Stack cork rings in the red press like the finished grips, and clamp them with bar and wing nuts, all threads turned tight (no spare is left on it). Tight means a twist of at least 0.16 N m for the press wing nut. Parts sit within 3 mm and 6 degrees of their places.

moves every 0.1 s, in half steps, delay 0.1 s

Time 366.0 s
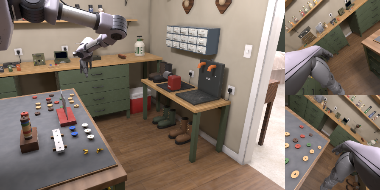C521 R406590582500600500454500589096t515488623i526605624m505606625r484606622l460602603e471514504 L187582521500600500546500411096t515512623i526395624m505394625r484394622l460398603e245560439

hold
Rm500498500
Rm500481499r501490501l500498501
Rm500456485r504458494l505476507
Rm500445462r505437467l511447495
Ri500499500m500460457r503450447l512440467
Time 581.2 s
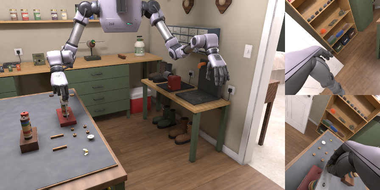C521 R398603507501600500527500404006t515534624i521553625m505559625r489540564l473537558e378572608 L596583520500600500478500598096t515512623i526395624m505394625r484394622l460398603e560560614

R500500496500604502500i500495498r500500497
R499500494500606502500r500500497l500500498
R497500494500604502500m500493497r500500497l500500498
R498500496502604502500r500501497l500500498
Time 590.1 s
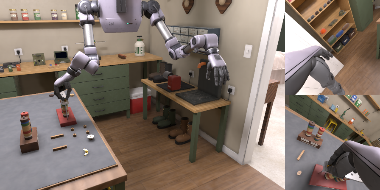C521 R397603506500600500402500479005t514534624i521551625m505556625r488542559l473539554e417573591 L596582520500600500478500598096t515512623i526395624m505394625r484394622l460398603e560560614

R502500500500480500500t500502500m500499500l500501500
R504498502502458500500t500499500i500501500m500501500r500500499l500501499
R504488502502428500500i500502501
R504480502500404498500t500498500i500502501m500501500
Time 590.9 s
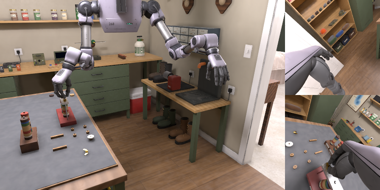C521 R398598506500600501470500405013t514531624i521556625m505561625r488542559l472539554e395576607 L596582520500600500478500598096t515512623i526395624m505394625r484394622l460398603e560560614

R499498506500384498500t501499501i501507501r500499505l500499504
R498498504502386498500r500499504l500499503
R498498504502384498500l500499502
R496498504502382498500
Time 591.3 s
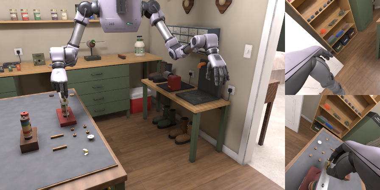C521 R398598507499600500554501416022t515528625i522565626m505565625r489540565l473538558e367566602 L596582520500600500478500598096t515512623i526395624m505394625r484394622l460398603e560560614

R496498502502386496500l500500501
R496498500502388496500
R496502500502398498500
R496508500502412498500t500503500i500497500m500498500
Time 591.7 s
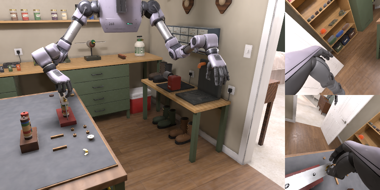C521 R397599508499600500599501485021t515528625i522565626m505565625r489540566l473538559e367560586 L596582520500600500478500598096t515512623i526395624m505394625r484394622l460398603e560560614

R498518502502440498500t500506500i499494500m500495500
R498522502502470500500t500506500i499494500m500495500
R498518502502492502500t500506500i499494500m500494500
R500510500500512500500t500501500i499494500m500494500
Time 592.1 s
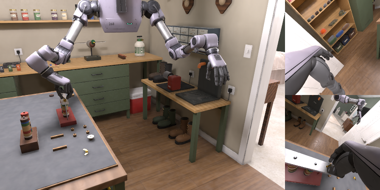C521 R397602508500600500598500522011t515533625i521559626m505560626r489540566l473538559e374560579 L596582520500600500478500598096t515512623i526395624m505394625r484394622l460398603e560560614

R502504500500542500500i499493500m500494500
R504502500500568500500t500505499i500498499m500498499
R502502500500580500500t501511497i500497498m500496497r500500499l500500499
R502502500500584500500t502517494i500496497m500494496r500500497l500500497
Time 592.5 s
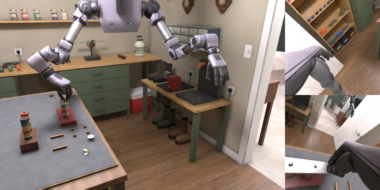C521 R398603508500600500599500487007t514533625i521553625m505558626r489540566l473538559e366561590 L596582520500600500478500598096t515512623i526395624m505394625r484394622l460398603e560560614

R504502498500584500500t502517494i500495497m500492496
R504502498500580498500t502515495i500495498r500500497l500500498
R502502498498572498500i500497499m500491496r500500497l500500498
R502502498498564500500l500500498
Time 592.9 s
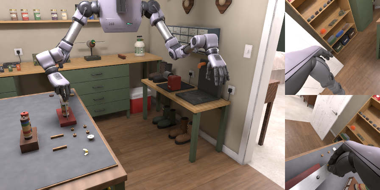C521 R398603508500600501574500433003t515536624i521551624m505558625r489540562l473538556e366565602 L596582520500600500478500598096t515512623i526395624m505394625r484394622l460398603e560560614

R502502496500558500500r500500497l500500498
R502502496500556500500
R502502498500556500500r500501497l500501498
R502502498500556500500
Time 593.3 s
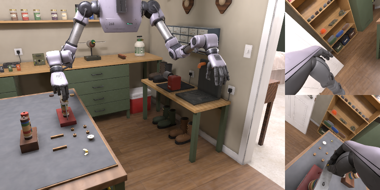C521 R398603507500600501539500408003t515536624i521551624m505558625r489540559l473538554e376571607 L596583520500600500478500598096t515512623i526395624m505394625r484394622l460398603e560560614

R500502496500556502500
R502504496500558502500t501514495r500501499l500501498
R500504496498556500500
R500502496498552500500
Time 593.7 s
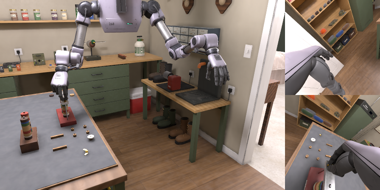C521 R398603507501600500498500400003t515536624i521551624m505557625r488542557l472539552e390576609 L596582520500600500478500598096t515512623i526395624m505394625r484394622l460398603e560560614

R500502498500534502500t501515495i500499500r500501499l500501499
hold
hold
hold
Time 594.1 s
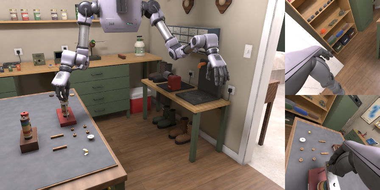C521 R398603507500600500479500402003t515536624i521551624m505558625r488543556l472540551e396577608 L596582520500600500478500598096t515512623i526395624m505394625r484394622l460398603e560560614

R498502496500538500500
R498502496500574500500
R498504496500582500500
R498504496500572500500
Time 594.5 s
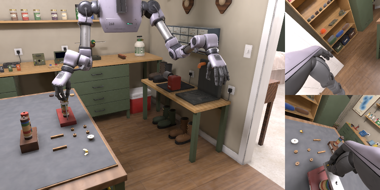C521 R398603506501600500447500415003t515536624i521551624m505557625r488543556l472540551e407577605 L596582520500600500478500598096t515512623i526395624m505394625r484394622l460398603e560560614

R498502498500546502500
hold
hold
hold
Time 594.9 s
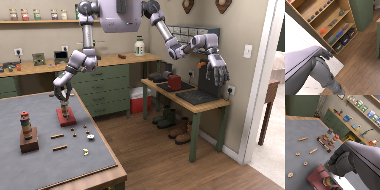C521 R398603506500600500427500432003t515536624i521551624m505557625r488543556l472540551e411576602 L596582520500600500478500598096t515512623i526395624m505394625r484394622l460398603e560560614

R496504498500538500500
R496504498500574500500
R496502498500582500500
R496504498500572500500
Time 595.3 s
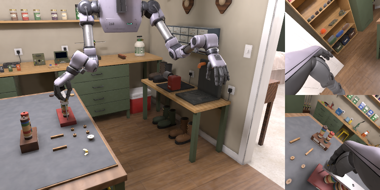C521 R397603506500600499408500460003t514536624i521551624m505558625r488543556l472540551e416574594 L596582520500600500478500598096t515512623i526395624m505394625r484394622l460398603e560560614

R496504500502546502500
hold
R498502500500504500500
hold
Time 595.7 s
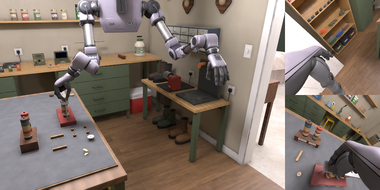C521 R397603506500600500401500486003t514536624i521551624m505558625r488543556l472540551e418572589 L596582520500600500478500598096t515512623i526395624m505394625r484394622l460398603e560560614

hold
R498502500500488500500t501507498i500500499m500496498
R498498500500470500500t500499500i500501500m500499500
R500492502500442500500m500501500
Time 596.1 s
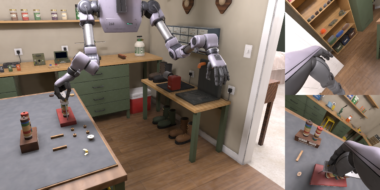C521 R397603506500600500402500480003t514536624i521551623m505558625r488543556l472540551e417573591 L596582520500600500478500598096t515512623i526395624m505394625r484394622l460398603e560560614

R502482502500412500500
R504480504500394500500t500498500i500504501m500503500r500499502l500499501
R504482502500386500500t501495500i501509501m500505500r500498505l500499504
R502488504498384498500t501494500i501511501m500507500r500499505l500499504
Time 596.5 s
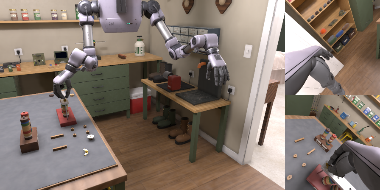C521 R398600506500600501436501423008t514534624i521554624m505560625r488542557l472540551e407577603 L596582520500600500478500598096t515512623i526395624m505394625r484394622l460398603e560560614

R500494504498382498500i501509501m500504500r500499506l500499505
R501498506500386498500r500499505l500499504
R500498504500384498500r500499504l500499504
R498498504500384498500
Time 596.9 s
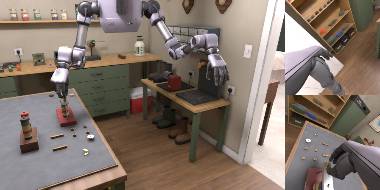C521 R398599507499600501518501402020t515529624i522564625m505565625r489540564l473538557e377572607 L596582520500600500478500598096t515512623i526395624m505394625r484394622l460398603e560560614

R498498504502384498500r500500501
R498498504502384498500r500500501
R496496502502384496500
R496500500502394496500l500500501
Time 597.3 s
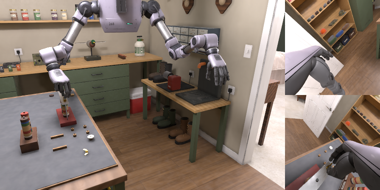C521 R398599508498600500587502450021t515529624i522564626m505565625r489540566l473538559e363561594 L596582520500600500478500598096t515512623i526395624m505394625r484394622l460398603e560560614

R496506500502404498500i500499500
R498514502502432498500t500504500i500495500m500496500
R498522502502458498500t500505500i499494500m500495500
R498522500i499494500m500495500
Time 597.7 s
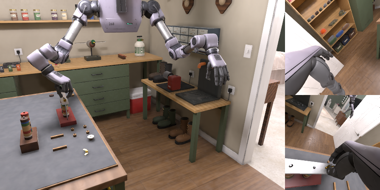C521 R397601508500600500600500510016t515531624i522562626m505563625r489540566l473538560e371560582 L596582520500600500478500598096t515512623i526395624m505394625r484394622l460398603e560560614

R500512500500504500500t500504500i499494500m500495500
R502504500500522500500t500504500i499494500m500495500
R502502500502538502500t500499500i499493500m500500499
R502502500502548500500t501505499i500498499m500498499l500500499
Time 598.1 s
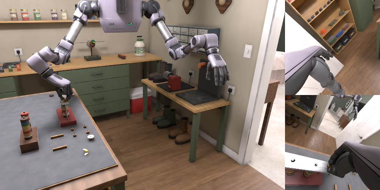C521 R397603508500600500600500503009t514533625i521554626m505559626r489540566l473538560e369561585 L596582520500600500478500598096t515512623i526395624m505394625r484394622l460398603e560560614

R500502500500552500500t503511497i500497498m500495498r500500497l500500498
R500502500498540500500t504517494i500496497m500492497l500500497
Rm500491496r500500497
R500502498500506500500t504515495m500490496r500500497l500500498
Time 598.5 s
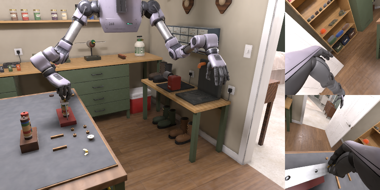C521 R398603508500600500596500473006t513534624i521551624m505560626r489540563l473538557e365562592 L596583520500600500478500598096t515512623i526395624m505394625r484394622l460398603e560560614

Rr500500497l500500498
R500500500r500500497l500500498
R500500498500516500500
R502500498500542500500r500501497l500501498
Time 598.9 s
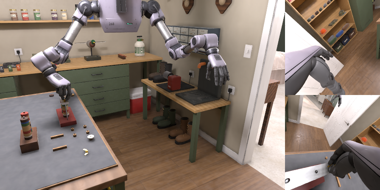C521 R398603508500600500596500471006t513534624i521551624m505559626r489540560l473538555e365562593 L596582520500600500478500598096t515512623i526395624m505394625r484394622l460398603e560560614

R502500498500554500500
R502502498500554500500
R500502498498538500500t506515496i500499500r500501499l500501498
R500500498498518500500
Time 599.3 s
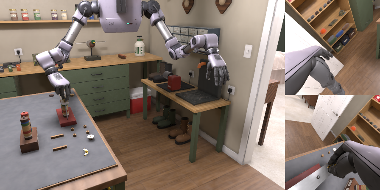C521 R398603508500600500579500439006t512534624i521550624m505559626r488541557l473539553e365564600 L596582520500600500478500598096t515512623i526395624m505394625r484394622l460398603e560560614

hold
Rt507516495r500501499l500501499
hold
R500502498500516500500
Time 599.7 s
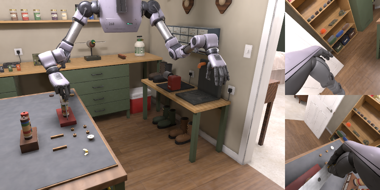C521 R398603508500600500576500435006t512534624i521550624m505560626r488542556l472540551e365564601 L596582520500600500478500598096t515512623i526395624m505394625r484394622l460398603e560560614

R500502498500540500500
R500502498500542500500
hold
Rt508517495i500501500m500489495
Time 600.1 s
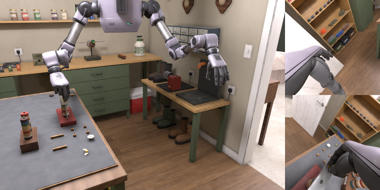C521 R398603508501600500561499420007t512534624i521550624m505560626r488543556l472540551e368567605 L596582520500600500478500598096t515512623i526395624m505394625r484394622l460398603e560560614

R498502498500502502500
hold
Rt509516495
R498502498502492500500t504508498m500495498
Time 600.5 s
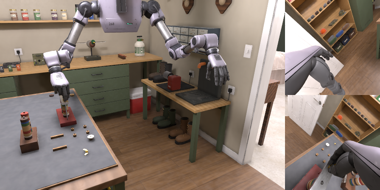C521 R398603508500600500560500420007t512534624i521551624m505560626r488543556l472541551e368567605 L596582520500600500478500598096t515512623i526395624m505394625r484394622l460398603e560560614

R498500500502476500500t499500500m500499500
R498498500500466502500t500499500m500501500
R498496500500462500500i500501500m500501500
R498490500500462500500t500499500i500502500m500502500
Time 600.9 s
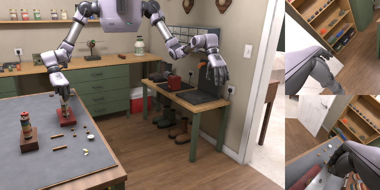C521 R398603508500600500574500433008t512532625i521551624m505561626r488543556l472541551e365564600 L596582520500600500478500598096t515512623i526395624m505394625r484394622l460398603e560560614

R498480500500464500500t500498500i500502500m500502500
R498470502500468500500t501495500i501510501m500505500r500499504l500499503
R498462500500478500500t502493500i501513501m500507499r500498506l501498505
R500468500500486500500t502493500i501514501m500507499r500498507l501498506
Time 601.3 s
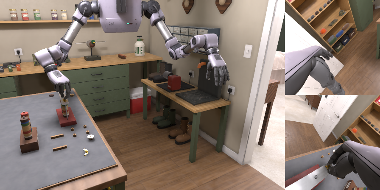C521 R398598508500600500588500453017t513529625i521558625m505565626r488542558l472540553e361560595 L596582520500600500478500598096t515512623i526395624m505394625r484394622l460398603e560560614

Rt502496500m500504500r500499505l500498505
Rm500501500r500500504
Rl500500502
Rt500501500m500499500l500500501
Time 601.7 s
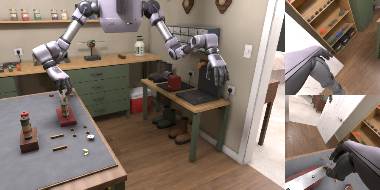C521 R398595508500600500590500457030t515524624i522569625m505570625r489540565l473537559e361559594 L596582520500600500478500598096t515512623i526395624m505394625r484394622l460398603e560560614

R488498501500494500500t500497500i500503500m500503500
R470496503500484500500t500494500i501507500m500506500
R458494504500476500500t500493500m500507500
R458494506500474500500m500504500
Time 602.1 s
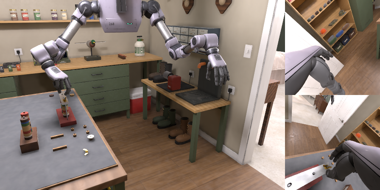C521 R393594508500600500594500465038t515520625i523574625m505574625r489541566l473537559e356555593 L596582520500600500478500598096t515512623i526395624m505394625r484394622l460398603e560560614

R470496505500482500500
hold
R498500500502498500500
hold
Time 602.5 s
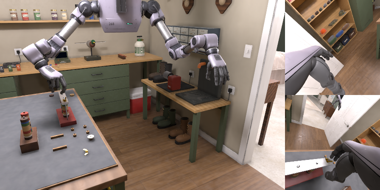C521 R389594509500600500597500475044t515517624i523576625m505576625r489541566l473537559e353552592 L596582520500600500478500598096t515512623i526395624m505394625r484394622l460398603e560560614

hold
hold
B503498504
B508493515
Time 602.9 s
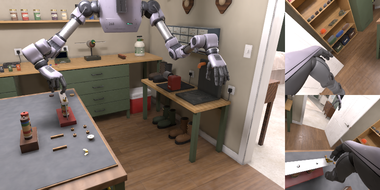C521 R389594509500600501597500475044t515517624i523576625m505576625r489541566l473537559e353552591 L596582520500600500478500598096t515512623i526395624m505394625r484394622l460398603e560560614

B515486529
B521479543
B528474555
B533470564
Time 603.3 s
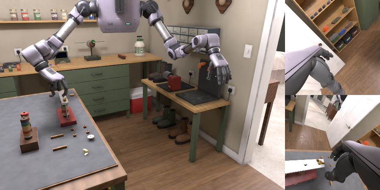C521 R397594494500600501599500485044t515517624i523576625m505576625r489541566l473537559e354553567 L603583526500600500468500595096t515512623i526395624m505394625r484394622l460398603e557560616

B536468568
B537466572
B536467571
B535468568
